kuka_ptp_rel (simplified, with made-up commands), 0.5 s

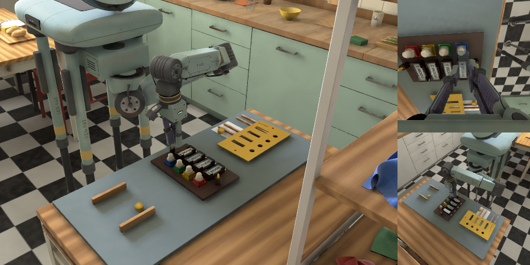R joints -61 109 58 129 57 107 17, 525 -27 104, 1 12 -99, -100 5 0, 19. Torso joints 569. Base. Camera 1330 -679 770, -62 58 -53, 67 74 1

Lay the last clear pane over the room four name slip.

PTP_REL {A1 -6.80, A2 0.19, A3 2.67, A4 1.93, A5 2.15, A6 -2.33, A7 3.67}
GRIP(9.3)
